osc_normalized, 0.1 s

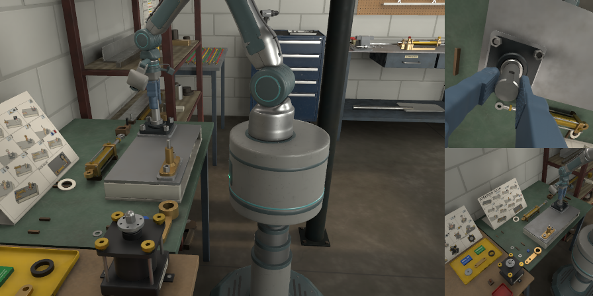R 477 -137 1002, -1 0 -100, -3 100 0, 31. Base. Camera 69 1198 1441, 10 -91 -41, -99 -11 0

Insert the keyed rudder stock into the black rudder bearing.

[-0.001, 0.001, -0.051, 0.000, 0.000, 0.000, 1.00, 0.000, 0.000, 0.000]
